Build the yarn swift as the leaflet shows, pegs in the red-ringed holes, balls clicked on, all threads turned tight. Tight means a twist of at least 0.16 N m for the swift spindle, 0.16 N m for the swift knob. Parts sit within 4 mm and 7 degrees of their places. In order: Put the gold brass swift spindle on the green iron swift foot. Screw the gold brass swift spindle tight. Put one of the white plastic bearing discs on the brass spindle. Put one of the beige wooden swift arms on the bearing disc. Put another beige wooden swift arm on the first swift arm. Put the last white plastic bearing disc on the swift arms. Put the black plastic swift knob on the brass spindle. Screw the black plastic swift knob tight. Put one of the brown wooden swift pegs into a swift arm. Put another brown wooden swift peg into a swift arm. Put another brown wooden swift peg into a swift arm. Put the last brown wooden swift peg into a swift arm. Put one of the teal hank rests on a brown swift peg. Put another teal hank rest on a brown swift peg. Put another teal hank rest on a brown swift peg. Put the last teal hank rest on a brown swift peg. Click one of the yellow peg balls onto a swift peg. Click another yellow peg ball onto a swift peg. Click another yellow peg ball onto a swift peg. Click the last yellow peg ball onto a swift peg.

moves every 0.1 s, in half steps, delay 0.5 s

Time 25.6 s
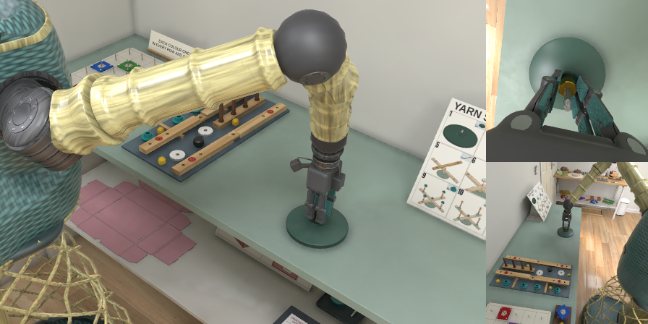C537 R554762554500600500572500569028e527611484

R498500498500550500500
R498500498500548500500e483472564
R498500498498542500500
hold
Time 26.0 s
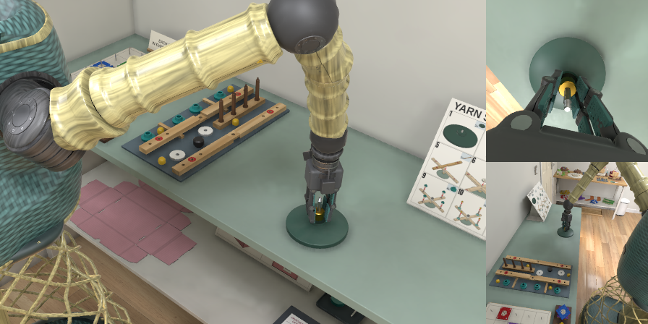C537 R554762554500600500600500507028e525605492

R500500500498506500500
hold
hold
R500498500
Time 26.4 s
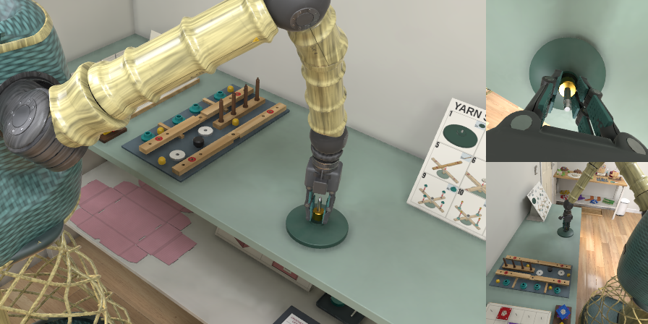C537 R554762554500600501595501469028e523600502

hold
hold
hold
hold
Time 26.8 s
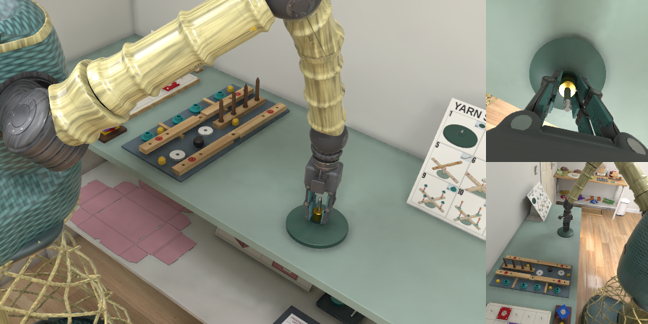C537 R554762554500600500593501463028e521598508

hold
hold
hold
R500500500500500500513
hold
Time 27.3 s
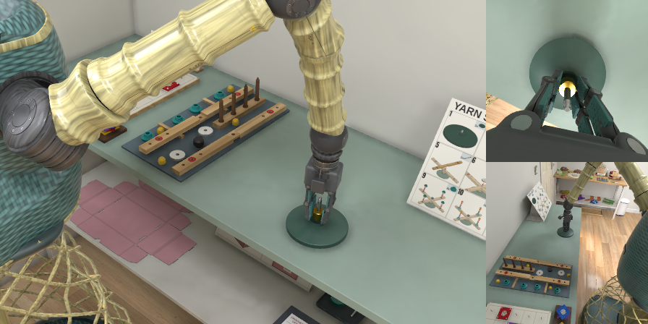C537 R554762554500600500593501463028e521598508

hold
R498498502
R498498502500494500500
R498500500500454498500
R500500500500408498500e516522446
R500500500500388500500
R502500500500384500500e522540420
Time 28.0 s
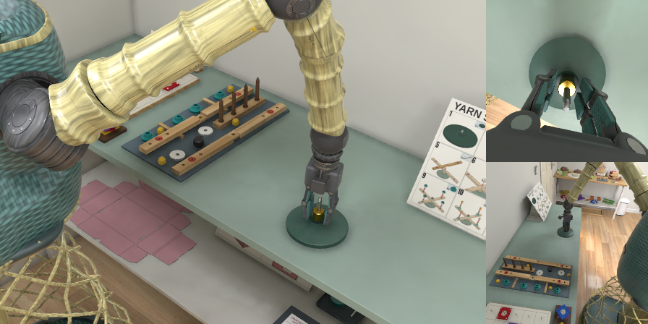C537 R554762554499600500593501463041e521598508

R500500502500384500500
R499500504502386500500e518542434
R499498504502390500500e515540439
R500498500500392500500e512538447
